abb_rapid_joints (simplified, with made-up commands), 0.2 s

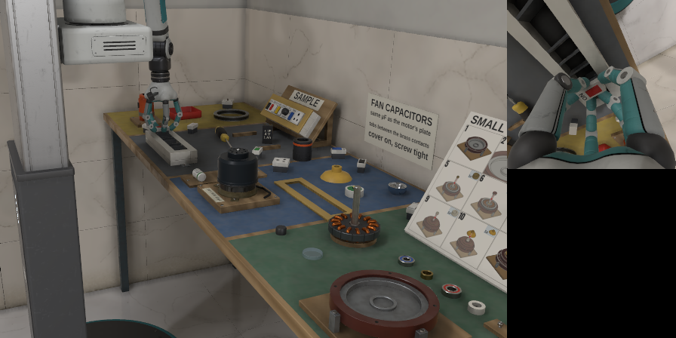R joints -54 54 114 -1 12 -36, 315 349 62, 0 -1 -100, -1 100 -1, 22, tips 0 -19 147, 28 -9 146, 11 15 146, -11 15 146, -28 -9 146. Torso joints 860. Base. Camera -216 -1415 544, 42 85 -32, 90 -43 2
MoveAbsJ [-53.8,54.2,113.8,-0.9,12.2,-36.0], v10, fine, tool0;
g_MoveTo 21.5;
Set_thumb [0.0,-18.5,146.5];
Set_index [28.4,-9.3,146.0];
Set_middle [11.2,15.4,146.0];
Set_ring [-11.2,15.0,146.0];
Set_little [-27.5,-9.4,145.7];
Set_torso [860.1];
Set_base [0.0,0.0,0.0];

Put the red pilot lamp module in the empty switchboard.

MoveAbsJ [-53.8,54.0,113.9,-0.8,12.2,-36.1], v10, fine, tool0;
g_MoveTo 6.1;
Set_thumb [0.0,-11.0,143.0];
Set_index [19.4,-8.3,142.5];
Set_middle [11.1,10.4,144.0];
Set_ring [-10.7,9.5,144.0];
Set_little [-18.5,-7.9,142.2];
